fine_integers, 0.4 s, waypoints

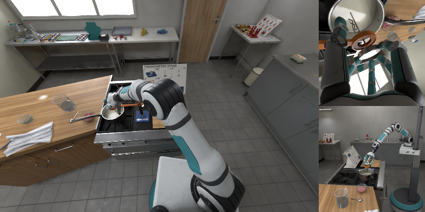R 514 644 238, 24 67 -71, 22 67 71, 77, tips 0 -94 146, 35 -9 149, 14 18 147, -13 18 146, -37 -10 150. Base. Head 8 52. Camera 17 201 908, 61 8 -79, 14 -99 0
51401,64394,23756,4498,27441,11354,7685,0,-9427,14585,3484,-908,14926,1352,1802,14652,-1348,1798,14648,-3655,-977,14957,0,0,0,1390,9087

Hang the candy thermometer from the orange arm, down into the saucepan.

51351,64432,23288,4485,27485,11209,7634,0,-9425,14587,2428,-808,14646,1406,1835,14681,-1401,1832,14678,-2574,-857,14689,-1,17,-1,1363,9088
